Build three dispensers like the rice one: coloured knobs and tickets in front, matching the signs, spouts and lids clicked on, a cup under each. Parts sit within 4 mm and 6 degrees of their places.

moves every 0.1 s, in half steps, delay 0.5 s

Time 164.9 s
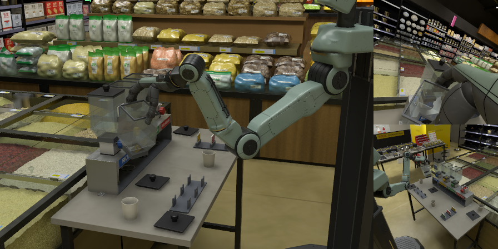C518 R461609629458590506444469576095t519498649i531612650m508612650r487551568e549640626

R515436584506518506500
R513436584506518506500
R511436584504518506500
R507436584502516506500
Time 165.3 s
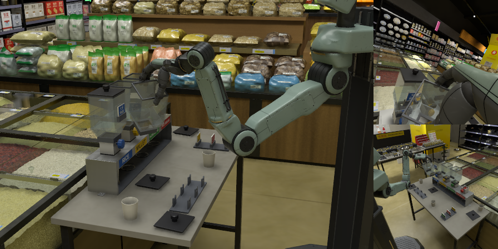C518 R469596647454587519458460581095t519498649i531612650m508612650r487551568e546638627

R505436584502516504500
R505438586502516504500
R503440588502516506500
R503442588500516506500
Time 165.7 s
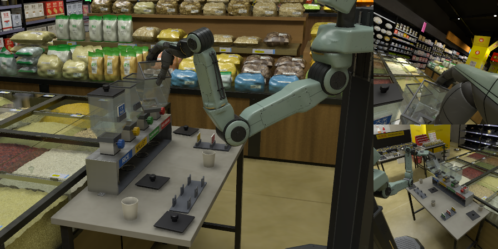C518 R472582665453584529471455584095t519498649i531612650m508612650r487551568e541631633

R501444590498514504500
R497450592498514504500
R495456596496516504500
R493464598494516504500
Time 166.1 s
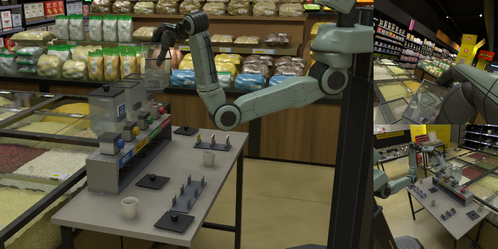C518 R473568685454582535483454587095t519498649i531612650m508612650r487551568e534620643

R491476602494514504500
R489490604492514504500
R487508602490514502500
R485518588490512502500
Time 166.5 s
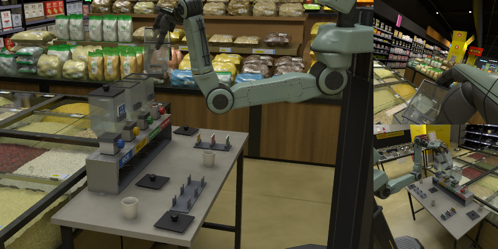C518 R472557705457582538495456589095t519498649i531612650m508612650r487551568e529608657

R491514548494508502500
hold
hold
R500498494
